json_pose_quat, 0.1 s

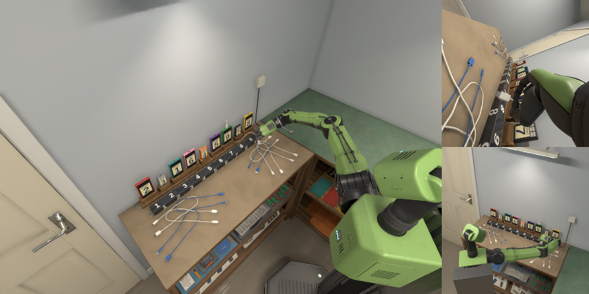R 420 -643 109, 61 -11 -79, 54 78 30, 0, tips 18 39 106, 21 51 108, 6 45 63, -10 43 56. Base. Camera 429 347 1041, 14 -68 -72, -98 -18 -3
{"arm": {"position": [0.420, -0.643, 0.109], "rotation": [0.322, 0.324, 0.888, 0.053], "gripper": 0.000, "thumb": [0.018, 0.039, 0.106], "index": [0.021, 0.051, 0.108], "middle": [0.006, 0.045, 0.063], "ring": [-0.010, 0.043, 0.056]}, "base": [0.000, 0.000, 0.000]}

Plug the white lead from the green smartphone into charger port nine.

{"arm": {"position": [0.419, -0.672, 0.114], "rotation": [0.431, 0.275, 0.860, 0.005], "thumb": [0.019, 0.050, 0.100], "index": [0.022, 0.041, 0.101]}}
